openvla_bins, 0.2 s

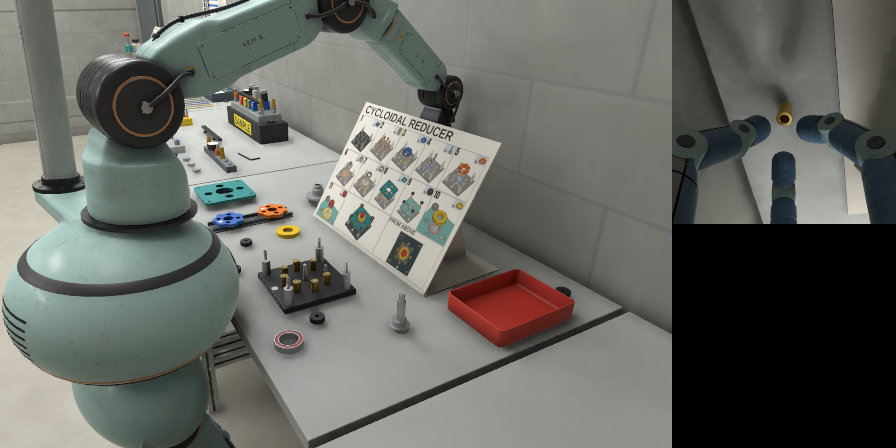R 234 -62 1206, 3 90 43, -98 -5 18, 22, tips 0 -20 146, 16 9 146, -17 9 146. Base. Camera 1305, 0 -91 -42

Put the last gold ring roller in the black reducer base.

128 129 129 128 128 128 40 128 128 128 128 128 128 128 128 128 128 128 128
